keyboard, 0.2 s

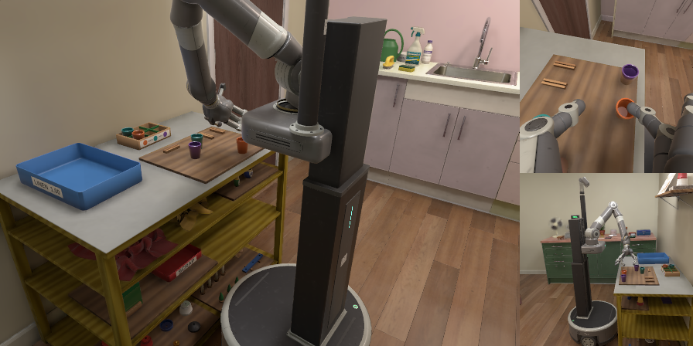R -113 511 1427, 28 71 65, 92 -1 -39, 73, tips 0 -49 176, 30 125 157, 0 47 178, -30 124 157. Base. Camera 1433, 1 45 89, 100 -2 0

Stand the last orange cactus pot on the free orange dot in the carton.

> d33 f6 s5 e5
